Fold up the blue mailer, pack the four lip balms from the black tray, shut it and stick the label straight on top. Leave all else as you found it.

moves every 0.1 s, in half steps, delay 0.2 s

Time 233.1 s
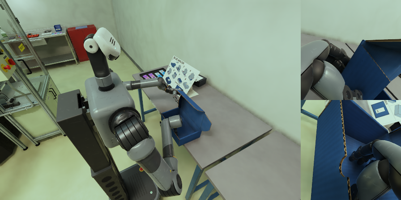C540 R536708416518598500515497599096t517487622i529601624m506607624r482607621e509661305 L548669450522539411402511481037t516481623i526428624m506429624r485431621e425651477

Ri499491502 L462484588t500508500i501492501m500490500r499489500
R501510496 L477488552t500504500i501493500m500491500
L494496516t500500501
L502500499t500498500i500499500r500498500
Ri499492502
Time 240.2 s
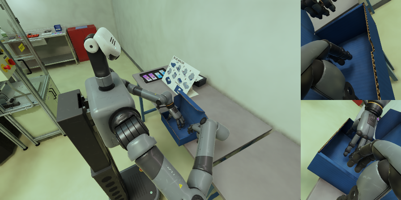C540 R557683379497600508461491592060t517509624i527585624m506585625r484585621e521635281 L533702422501600500430500572096t517513622i529395624m506393625r482393621e436649478

R508490471494528523500 L518512470517480487500
R508492469496530522500 L518512470517480487500
R508492471496530522500 L511516480512488490500
R509492473494528523500 L504522493
R507492475494528523500 L500526500
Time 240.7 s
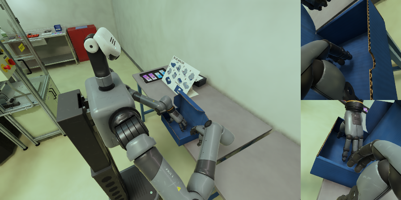C540 R558681373482598507482490598060t517509624i527585624m506585625r484585621e518633277 L537705417509599512421500561096t517513622i529395624m506393625r482393621e436656470

R507492473496528524500 L499524502
R509492473498528523500 L498518501500500500500
R513494471498530523500 L498516501
R519494472502530522500
R524494474508528521500
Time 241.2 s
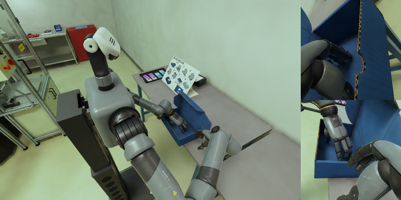C540 R559679365463592511511492599060t517509624i527585624m506585625r484585621e515630273 L538708416512598513420502560096t517513622i529394624m506393624r482393621e435658467

R524494476510528520500
R522492475510528520500
R521494473510530520500
R524494474510530520500
R524494476510528520500 Lt500499501i500499500
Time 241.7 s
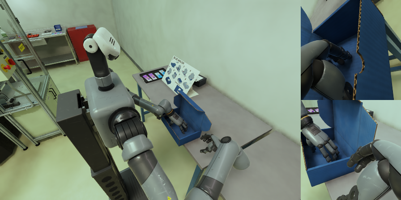C540 R564676359451582529539491592060t517509624i527585624m506585625r484585621e510629269 L538708416513598513420503560096t517513621i529394624m506393624r482393621e435658467

R524494481512528520500
R532496495512526520500 Lt501498500m500499501
R542496517514524519500 Li500499500
R559498546518522518500e531528535
R569500568519518515500e544534552 Lt501500500
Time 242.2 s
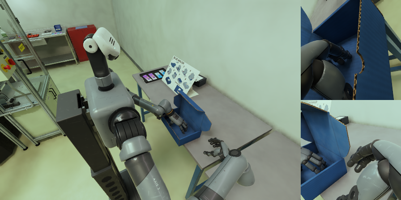C540 R570673354448568551564492576060t517509624i527585624m506585625r484585621e505631267 L538708416513598513420502560096t517513621i529394623m506393624r482393621e435658467

R572500577518518513500e547538562 Lt500503499
R572502577518518513500e543536565 Lt500505498
R572502577519518515500e543532571 Lt500504498
R566500573518516513500e539526570 Li500498499
R540502547510512507500 Lt500498501
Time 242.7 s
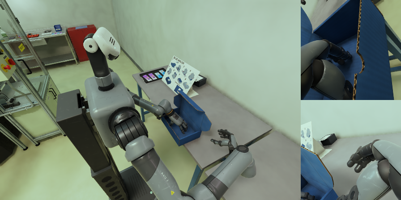C540 R588672372449549571578491562060t517509624i527585624m506585625r484585621e516640281 L538708416513598513420503560096t517515620i529395624m506393625r482393621e435658467

R515502515 Lt500496502
Lt500497502m500498500
Li500497499
Lt500498501
Li500497499
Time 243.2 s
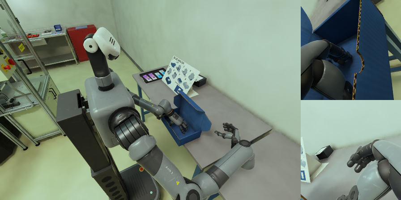C540 R597671382452539579583491555060t517509624i527585624m506585625r484585621e521644291 L538708416513598513420503560096t517514620i529395624m506393625r482393621e435658467

R504504501 Lt500497501
R506504500
R506504500 Lt501497501
Lt501497501
Li500499500
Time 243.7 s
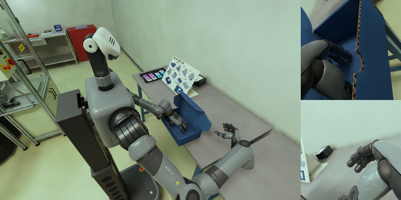C540 R597671382453539579583491554060t517509624i527585624m506585625r484585621e521644291 L538708416513598513420503560096t517514621i529393623m506392624r482393621e435658467

Lt500499500
R502502506 L502512499505500509500t500501499m500500501
R498506515 L504506499511500516500t500504498
R494510524501500502500 L506502498515500523500t500502500i500500501
R492510529 L508502498515500525500t500499501
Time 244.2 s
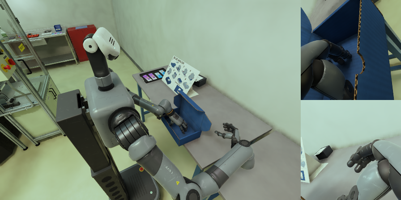C540 R597672383453539579583491554060t517509624i527585624m506585625r484585621e522644291 L538708416511598514420500560096t517514620i529393623m506393624r482393621e436658467

R492510531499500502500 L508502498518500526500t500497502
R492510529 L506502500518500526500
R492510529499500502500 L504504501518500526500m500497500
R492508529 L504504501518498526500m500496500
R486508523500500500500 L502506501515498523500
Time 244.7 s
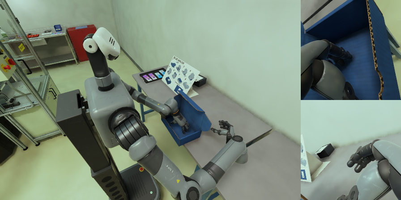C540 R594674390452539579584493554060t517509624i527585624m506585625r484585621e522646294 L539705415494596527422478559096t517513622i529395624m506395625r482393621e448656466

R471504502503500495500 L501510504m500496500
R458502485504500491500 L498512507507500509500
R455502480505500488500e459506460 Lm500495499
R452502485505500488500
R450502493506500490500 Li500499500m500495500
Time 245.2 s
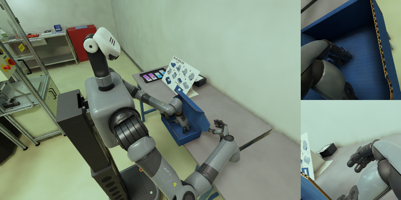C540 R586675392454540579583488554059t517510624i527585624m506585625r484585621e517648291 L540703414485593534425467557096t517513622i529394623m506394625r482393621e456655463

R449500504t500495500 L498516507501498502500
R451494516501498504500t501492500 L494522510494498493500
R458488527498498507500t501493500i500498500m500498500r500498500 L491528511489498484500
R467484536496498509500t502494500 L489530512486498479500m500494499
R477482542496500509500t501503500i500495500m500496500r500496500 L489532512483500478500m500493499
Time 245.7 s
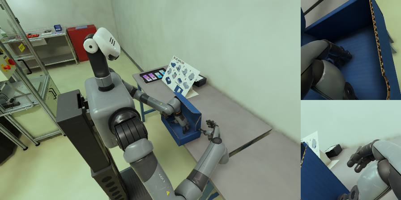C540 R573674392456540580582483554057t515511624i527585624m506585625r484585621e508649283 L540704415491595529423475558096t517512622i529394623m506395625r482393621e453655464

R484478540496500507500i499495500m500495500r500495500e528474496 L493532510484500480500
R489480534497500505500t501510500i499495500m500495500r500495500e526476497 L496528507487500485500m500494499
R494486524t502505500i500495500m500495500r500495500 L499520504495500495500i500501500
R499492519t502499500i500500501m500495500r501492500
R501494516i500501500m500495500r500495500 L501512502i500502501m500499500
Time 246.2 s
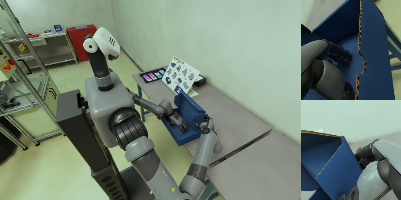C540 R567669402453540579583489555049t515513623i526579624m506579625r485579621e513643281 L538708416513598513420502560096t517513622i529392623m506390624r482393621e436658467

R499496517m500492500r501492500 Lm500501500
R500498515t501504500i500497500m500498500r500497500 Li500502501m500503500
R503500510t501509500i500495500 Lm500504501
R503502510t501510500i500495500 Lt501498501i500503501m500504501
R503502510i500496499m500499499r500498500 Lm500505501
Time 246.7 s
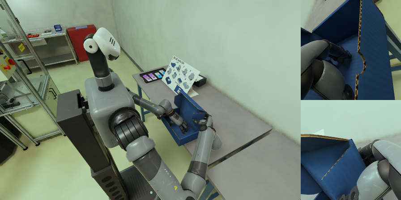C540 R567667405453539579583489555046t516512623i526578625m506572625r485570621e516642282 L538709416512598513420502560096t516514621i529393623m506389623r482393621e436658467

Rt501507499i500495499m500497499r500497500 Lm500505501
Rt501506499i500495499 Lm500505501
Rt501507499i500495500m500497500r500498500 Lt501497501m500505501
Rt501507499i500494500m500497500r500498500 Li500503501m500506502
Rt500508499m500497500
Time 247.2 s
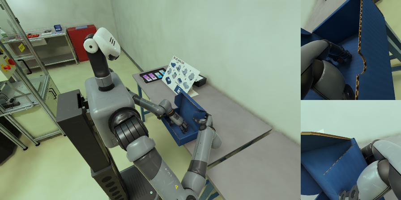C540 R567667406453539579583489555036t516519623i526573624m506570624r486568621e516643283 L539709416512598513420502560096t517514621i529393623m506390624r482393621e436658467

Rt500509499i500493499m500497500r500498500 Lt501497501m500506502
Rt500510499i500493499m500496500r500498500 Lt501497501m500506501
Rt501510498i499492498m500495499r500497500 Lm500507501
Rt501510498i499491498m500494499r500497500 Lt501497501
Rt501510498i499491498m500494499r500497500
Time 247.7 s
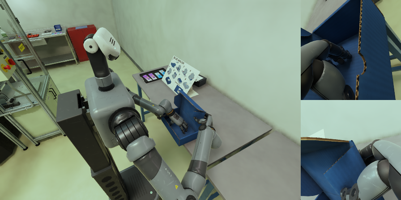C540 R567667406453539579583489555025t516526623i525568624m506566624r486565621e516643283 L539708416512598513420502560096t517513622i529394623m506391624r482393621e436658467

Rt500510498i499491498r500497500 Li500503500
Rt500510497i499492498m500495498r500497500 Li500504501m500507502
Rt500510497i499491498m500494498r500497500 Li499505501
Rt501509498i499491498m500494498r500497500 Lt501496501i499507502
R503502495t501508498i499492498m500495499 Li499508502m500507501
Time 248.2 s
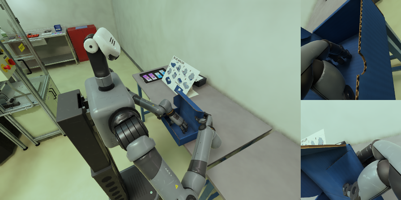C540 R567667407453539579583489555010t516535621i525561623m506560623r486560621e516643283 L539708416512598513420502560096t517513622i529394623m506392624r482393621e436658467

R502502493t501510497i499491497m500494498r500497500 Li499510503m500507501
R502502493m500494498 Li499511503
R502502491t500504499i500496499m500498499r500499500 Lt501496501i499513503
Rt500501500i500499500m500500499r500501500
R504502491t500500499i500501500m500501500r500502500 Li499513503m500504501
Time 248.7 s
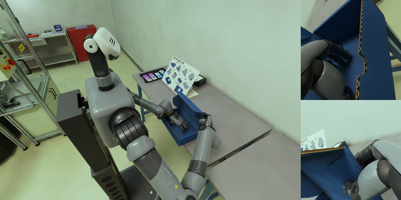C540 R567667406453539579583489555005t516536621i525559623m506558623r487557621e516643283 L539708416513598513420502560096t517512622i529396624m506395625r482393621e436658467

R504502491t500501500i500499500m500499500r500500499 Li499513503m500502500
R502502491i500499500m500499500r500501500 Lm500501500
R502504491t500501499i500499499m500499499 Lm500499500
R502506487t500495500i501505499m500506499r499506500 Lm500498500
R503506482t500493500i501506499r499507499 Li499512503m500497500
